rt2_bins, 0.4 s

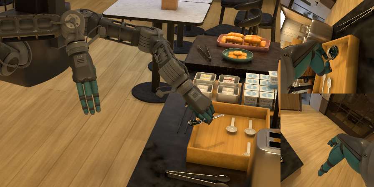R 503 -372 322, 13 11 -99, 61 -79 -1, 96, tips 15 -12 123, 21 106 124, 4 106 125, -13 107 122. L 719 32 109, 30 38 -87, -85 52 -7, 4, tips 17 -31 106, 19 -54 108, 6 -45 64, -10 -42 57. Base. Camera 1144 -1355 903, -40 81 -43, 89 46 2

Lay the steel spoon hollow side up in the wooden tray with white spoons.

0 128 128 128 128 128 128 0 128 128 128 128 128 128 128 128 128 128 128 128 163 165 96 126 125 84 255 128 126 127 128 130 127 128 128 128 128 128 127 128 128 128
